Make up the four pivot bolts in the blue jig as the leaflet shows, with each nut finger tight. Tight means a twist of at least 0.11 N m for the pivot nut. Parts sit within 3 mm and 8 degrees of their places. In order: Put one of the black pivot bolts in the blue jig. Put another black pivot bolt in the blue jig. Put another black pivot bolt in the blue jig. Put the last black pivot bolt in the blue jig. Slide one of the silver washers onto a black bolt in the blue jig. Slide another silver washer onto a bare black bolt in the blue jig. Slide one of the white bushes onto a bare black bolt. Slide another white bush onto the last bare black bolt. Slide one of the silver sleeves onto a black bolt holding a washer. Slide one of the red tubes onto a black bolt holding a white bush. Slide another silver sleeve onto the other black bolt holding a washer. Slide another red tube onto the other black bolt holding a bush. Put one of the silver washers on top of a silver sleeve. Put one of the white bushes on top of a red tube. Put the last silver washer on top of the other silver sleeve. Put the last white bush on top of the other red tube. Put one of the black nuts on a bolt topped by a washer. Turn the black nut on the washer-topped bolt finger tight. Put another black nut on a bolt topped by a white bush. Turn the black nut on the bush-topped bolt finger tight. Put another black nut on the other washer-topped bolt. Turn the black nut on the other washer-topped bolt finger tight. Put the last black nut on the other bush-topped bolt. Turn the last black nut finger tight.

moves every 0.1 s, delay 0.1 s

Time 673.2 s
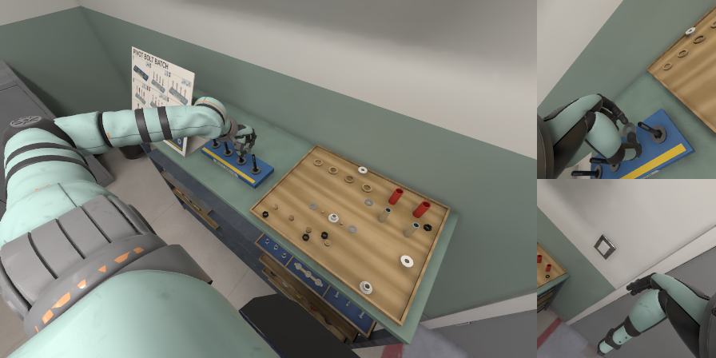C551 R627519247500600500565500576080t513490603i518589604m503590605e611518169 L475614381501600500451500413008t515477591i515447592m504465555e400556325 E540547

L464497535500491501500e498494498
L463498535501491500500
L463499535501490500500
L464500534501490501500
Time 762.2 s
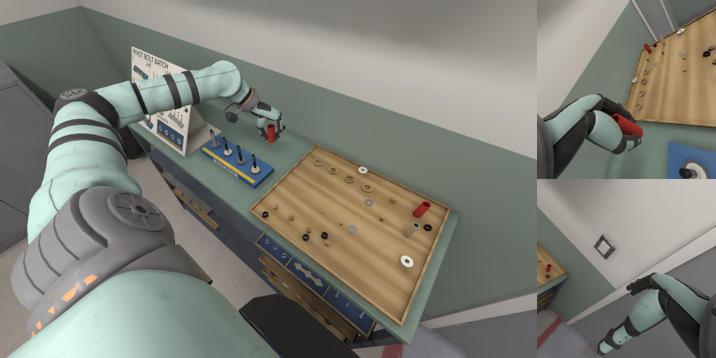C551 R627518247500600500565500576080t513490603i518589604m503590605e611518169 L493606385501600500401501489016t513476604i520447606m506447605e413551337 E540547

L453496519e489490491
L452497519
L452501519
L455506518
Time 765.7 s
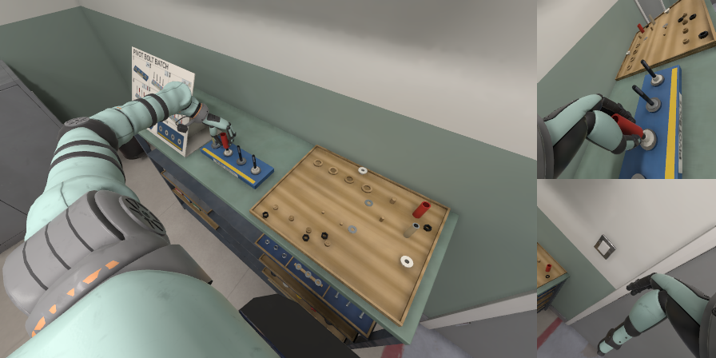C551 R627519247500600500565500576080t513490603i518589604m503590605e611518169 L457628401503600498401503487016t513476604i520447606m506447605e412567334 E540547

L500505499
L500503499
L499502499
L499502498
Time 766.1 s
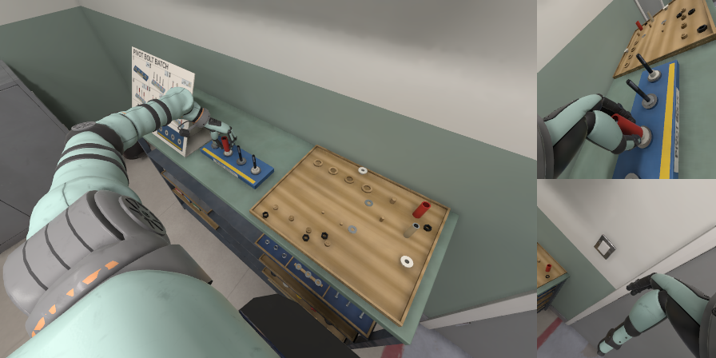C551 R627519247500600500565500576080t513490603i518589604m503590605e611518169 L457631401503600498401503488016t513476604i520447606m506447605e413568334 E540547

L500501498
hold
hold
Lt501496499i499503499
Lt500499500i500501500m500501500
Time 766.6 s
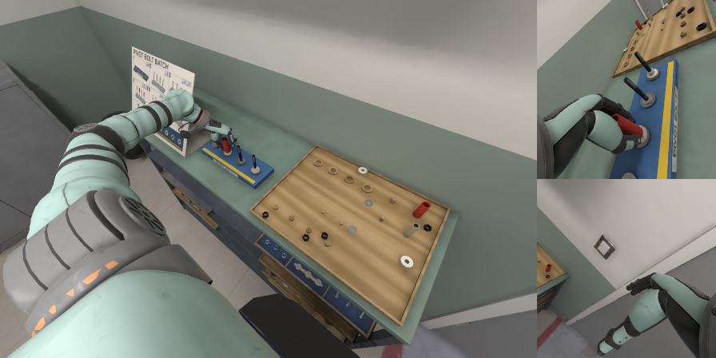C551 R627519247500600500565500576080t513490603i518589604m503590605e611518169 L457632401503600498401503487016t513476604i520447606m506447605e413569334 E540547

Lt500501500i500499500m500499500
Lt500501500i500498500m500498500
Lt500502500i500498500m500498500
Lt500502500i500497500m500497500
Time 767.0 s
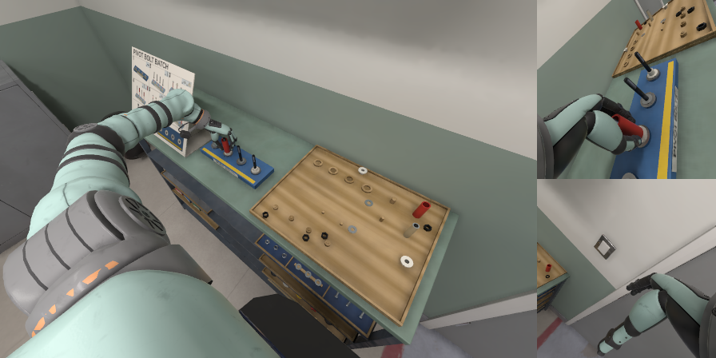C551 R627519247500600500565500576080t513490603i518589604m503590605e611518169 L457632401503600498401503487019t513478604i520446606m506446605e413569334 E540547

L500498499t500505500i500493500m500494500
Lt500504500m500494500
hold
hold
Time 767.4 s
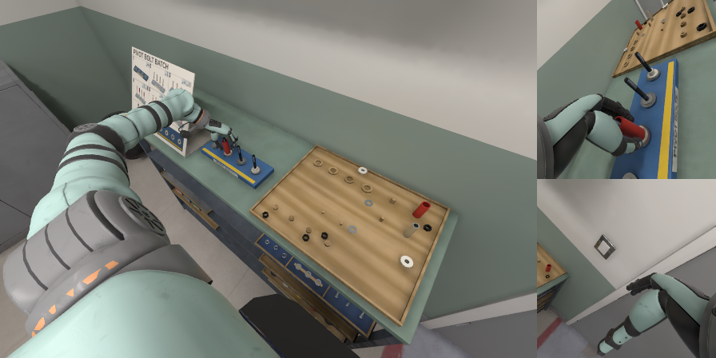C551 R627519247500600500565500576080t513490603i518589604m503590605e611518169 L457632401503600498401503487029t513482604i520440606m506440605e413569334 E540547

hold
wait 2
L500492499i500501499
L500483499
L500472499
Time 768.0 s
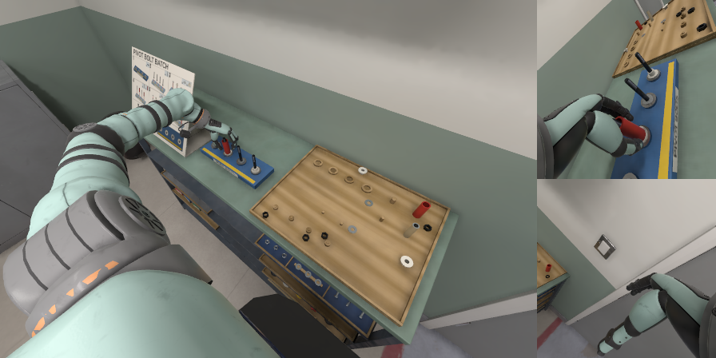C551 R627519247500600500565500576080t513490603i518589604m503590605e611518169 L457630401503600498401503487030t512482604i520439605m506439605e412567334 E540547

L502465497
L515471488500501500500
L530480479e494481499
L539489475500501500500e496485498
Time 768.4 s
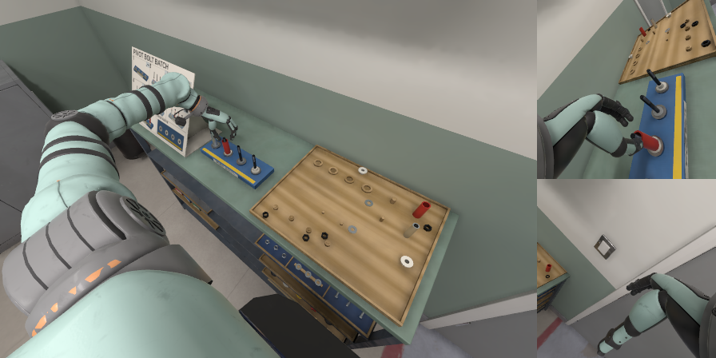C551 R627519247500600500565500576080t513490603i518589604m503590605e611518169 L462618398502600499401502488030t512482604i520440605m506439605e409557333 E540547

L543495472500502499500e501492502
L543497472500502499500
L543498471500502499500
L544498471500502499500
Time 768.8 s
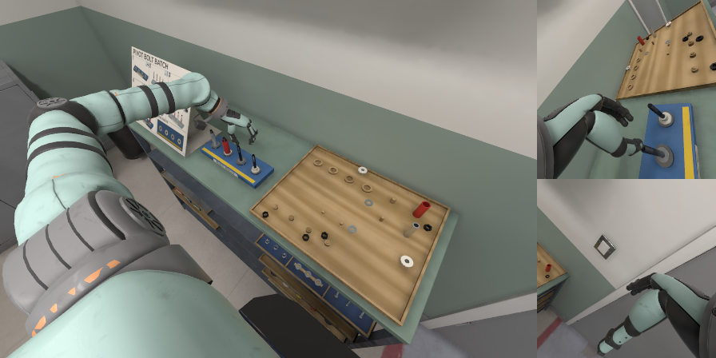C551 R627519247500600500565500576080t513490603i518589604m503590605e611518169 L480616386502600499400502490030t512482604i520440605m506439605e409555334 E540547

L543498472500502500500
L543498472
L543498471500502499500
L543498471500502499500
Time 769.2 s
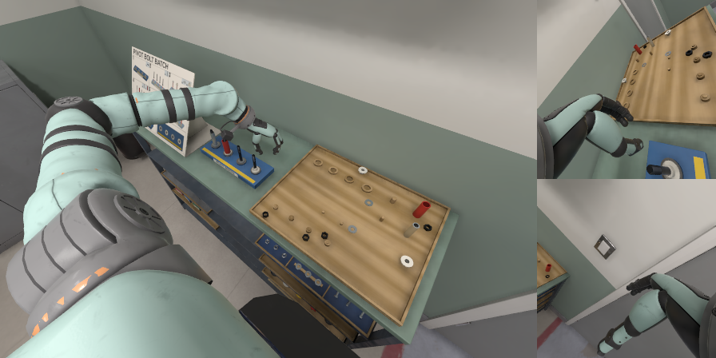C551 R627519247500600500565500576080t513490603i518589604m503590605e611518169 L500616373501600499400501493030t512482604i520440605m506439605e415558338 E540547

L543499472500502500500
L543499472
L542498472500501500500
L542497472500502499500
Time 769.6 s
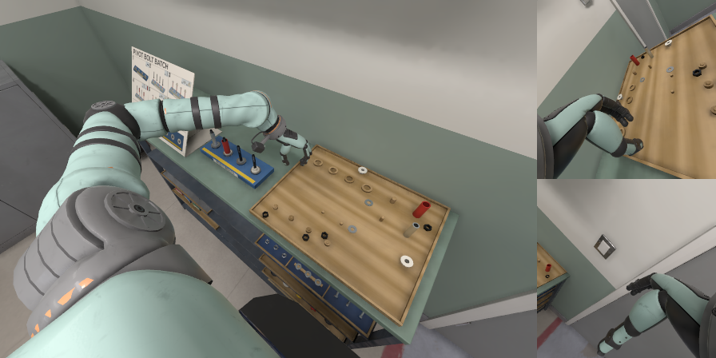C551 R627519247500600500565500576080t513490603i518589604m503590605e611518169 L519616361501600499400501495030t512482604i520440605m506439605e427564344 E540547

L542498472500502499500
L542498471500502500500
L542498472
L542499472500501499500
